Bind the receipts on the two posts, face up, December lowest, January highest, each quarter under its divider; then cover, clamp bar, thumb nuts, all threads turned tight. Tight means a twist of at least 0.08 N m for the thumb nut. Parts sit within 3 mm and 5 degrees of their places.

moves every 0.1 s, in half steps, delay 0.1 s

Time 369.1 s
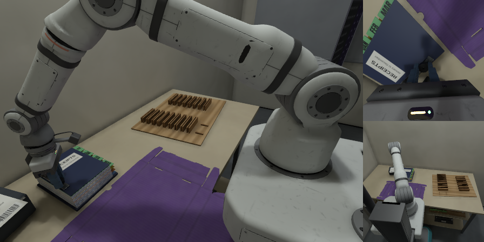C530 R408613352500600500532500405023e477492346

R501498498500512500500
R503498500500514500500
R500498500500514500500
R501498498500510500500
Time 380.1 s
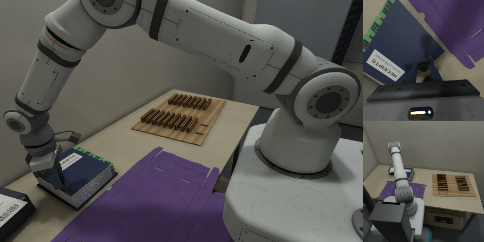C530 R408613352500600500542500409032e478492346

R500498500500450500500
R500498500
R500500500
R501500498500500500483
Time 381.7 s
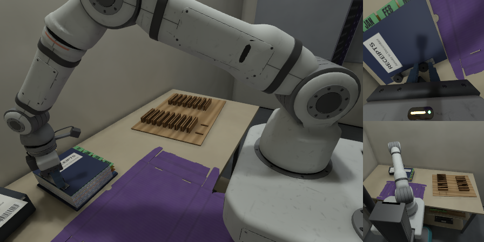C530 R408613352500600500563500422025e478492346

R500500500500514500500
R502500501500514500500
R502500501500512500500
R500500500500508500500
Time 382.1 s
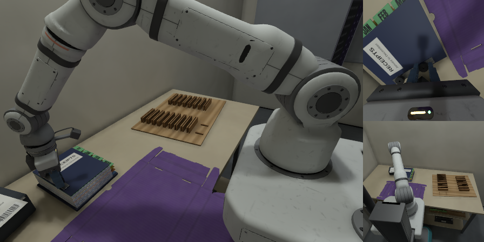C530 R408613352500600500555500417024e478492346

R500500500500506500500
R500500500500506500500
hold
R500500500500506500500
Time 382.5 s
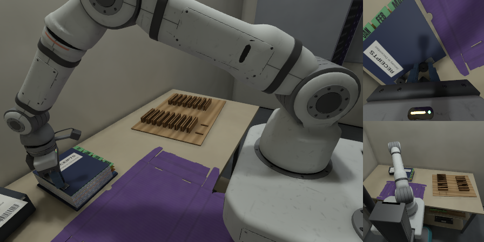C530 R408613352500600500551500414024e478492346

R500500500500510500500
R500500500500512500500
R500500500500514500500
R500500500500514500500
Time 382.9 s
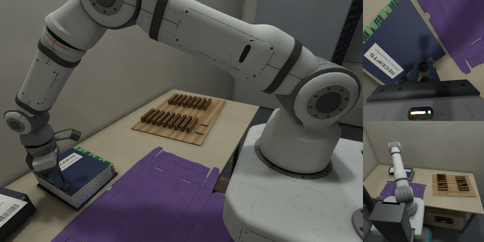C530 R408613352500600500546500411024e477492346

R500500500500514500500
R500500500500512500500
R500500500500514500500
R500500500500516500500
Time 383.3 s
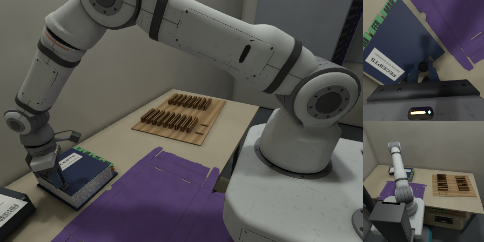C530 R408613352500600500538500407023e477492346

R500500500500516500500
R500500500500496500500
hold
hold
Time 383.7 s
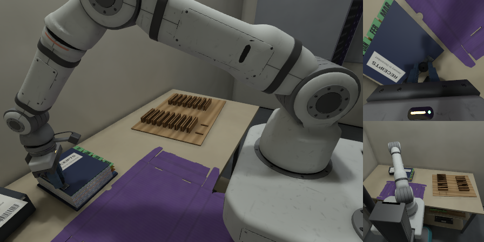C530 R408613352500600500533500406023e477492346

hold
hold
R500500500500500500513
hold
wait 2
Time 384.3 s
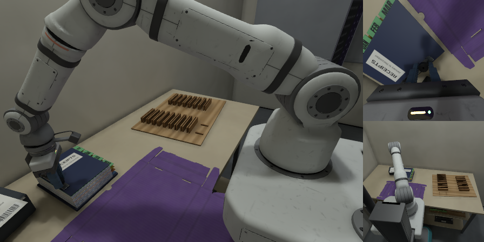C530 R408613352500600500535500406031e477492346

hold
hold
R500494500
R500480500
R500462500500500500514
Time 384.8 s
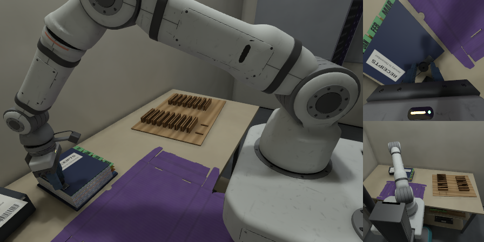C530 R408612352500600500535500406036e478492346

R503446500
R503432500
R500414500
R500402500
